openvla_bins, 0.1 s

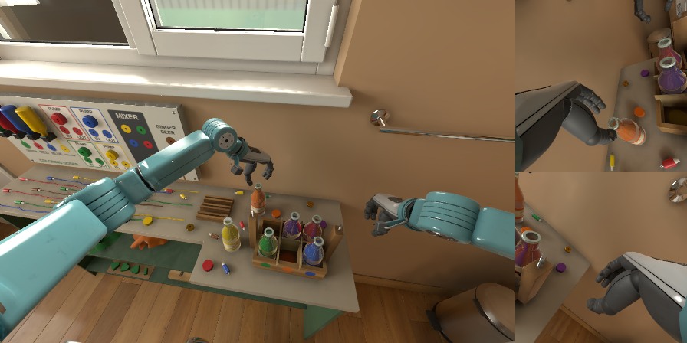R 317 144 537, 0 72 69, 14 -68 72, 35, tips 15 22 124, 21 72 125, 4 72 125. L 3 24 639, 0 73 69, -84 37 -40, 45, tips 15 -17 124, 21 -77 126, 4 -77 126. Base. Camera 640, 0 -72 -69

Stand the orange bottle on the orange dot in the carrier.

128 129 129 128 128 128 95 128 128 128 128 128 128 128 128 128 128 128 128 128 128 128 121 128 128 128 128 128 128 128 128 128 128 128 128
